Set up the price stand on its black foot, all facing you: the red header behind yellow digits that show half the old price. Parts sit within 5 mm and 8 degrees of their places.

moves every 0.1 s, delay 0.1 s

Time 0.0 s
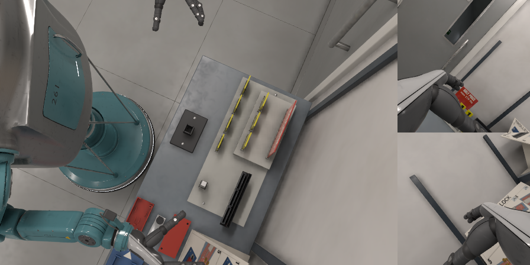C581 R500738227593511535536488407096t515488623i521606624m504606625e377759236 L491751361519508402402497481096t515512623i521394624m504394625e388763395

hold
B501501494
B505503480
B509506463
B513508449
B515509441
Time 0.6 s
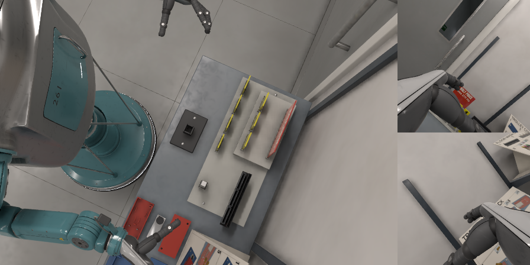C581 R492738217597511523524488404096t515488623i521606624m504606625e373759241 L500751352506508400400497494096t515512623i521394624m504394625e400763398

B515509440
B513508446
B509506459
B505503476
hold
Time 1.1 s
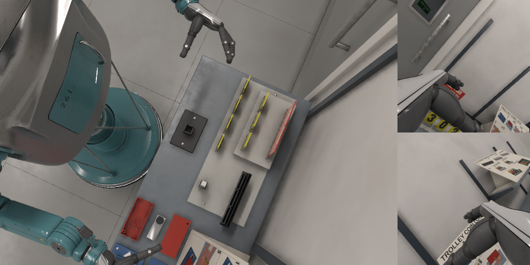C581 R481738206599511507509488401096t515488623i521606624m504606625e366759249 L510751338490508401400497509096t515512623i521394624m504394625e420763399

hold
hold
hold
hold
hold
R504506507499498502500t500502501i500498501m500498500 L503503500503502499500t500498501i500502501m500502500
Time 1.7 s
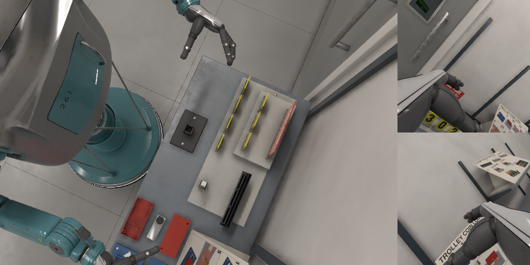C581 R481738206599511508509488401096t515488623i521606624m504606625e366759249 L510751338491508401400497509096t515512623i521394624m504394625e420763399

R508512515498495504500t500507501i500493501m500492500 L507505500507504497500t500493501i500507501m500508500
R513518523497491506500t500511501i500489501m500488500 L509506500509505496500t500489501i500511501m500512500
R516522528496488508500t500512500i500487500m500488500 L509507500510505496500t500488500i500513500m500512500
R516523529495486510500t500512500i500489500m500488500 L507506499510506496500t500488500i500511500m500512500
R516521527495485510500t500512500i500489500m500488500 L507505499510506496500t500488500i500511500m500512500
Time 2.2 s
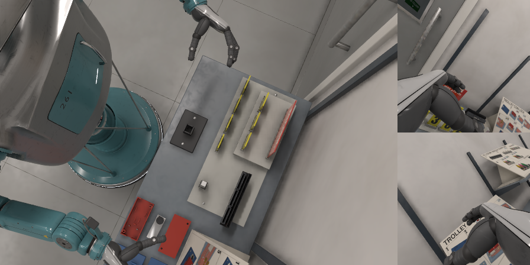C581 R487747217596521520524485404077t515501624i521592625m504593625e366757244 L513755338484522404401500516076t515499624i521408625m504407625e429762404

R516519525495485510500t500514500i500488500m500488500 L507505499510506496500t500486500i500512500m500512500
R515519524495486510500t500513500i500489500m500488500e509488459 L507504499510506496500t500487500i500511500m500512500
R514519524495486510500t500511500i500488500m500488500e512486459 L506505500510505496500t500489500i500512500m500512500
R514518523496485510500t500509500i500493500m500489500e517486461 L506504499509505496500t500491500i500505500m500510500
R514517523496485510500t500502500i500494500m500495500e521486464 L506504499510506496500t500498500i500506500m500505500
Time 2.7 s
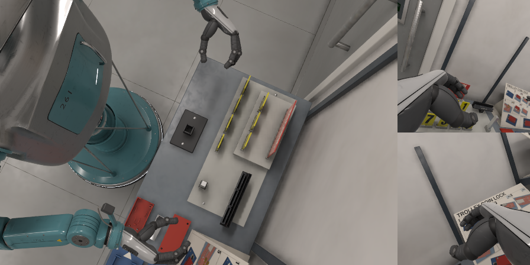C581 R495759233580542543553483417037t515520624i521573626m504572625e372752224 L516758338476541412404504528037t515480624i521427626m504427625e438759408

R515518523495485511500t500502500m500497500 L506504499510506496500t500498500i500504500m500503500
R515518524495486511500t500499500i500499500 L506504499510506496500t500501500i500501500m500501500
R515518524495486510500t500507499i500495499m500497499 L506504499510505496500t500492499i500505499m500504499
R515518524495485510500t500502500i500499500m500499500 L506505500510505496500t500498500i500501500m500501500
R515519524495485510500t500505499i500496499m500498499 L506505499509506496500t500495499i500504499m500502499
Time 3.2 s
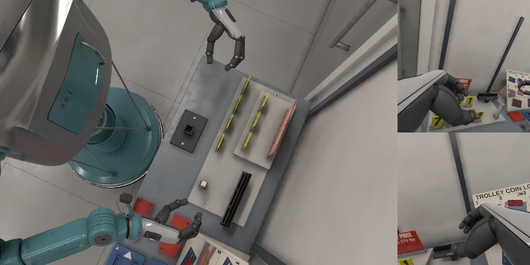C581 R501768245561557555573488433029t515524624i521568625m504569625e387746210 L519761338471557423407504538029t515476624i521431625m504432625e448756411

R515521525495486510500t500499500i500502500m500501500 L506504499509506496500t500501500i500499500m500499500
R516525526495486510500 L506504499510506496500
R514532523495486510500t500499501 L506505499510506496500
R511538517495486509500 L507506499510505496500
R507536509497490506500 L507506498510505496500
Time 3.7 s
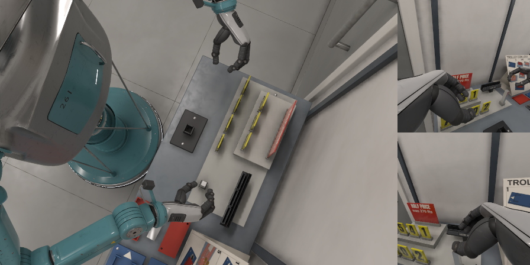C581 R507783258534572561589497455030t515524624i521569625m504569625e405744207 L522764338468571437412503548029t515475624i521431625m504431625e457753412

R503530503499495503500 L507506498510506496500
R500524501 L507506498509505496500
R500518501 L506506499507504497500
R500510501 L504504500
hold
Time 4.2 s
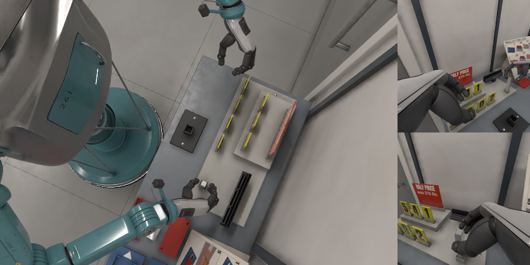C581 R508797259526574562592500461030t515525625i521570625m504569625e408746210 L526768338468582452417500556029t515475624i521431625m504431625e463750411

hold
hold
Rt500506500i500496501m500496501
R500501499
Rt500506500i500495500m500495500
Rt500505500i500493500m500494500
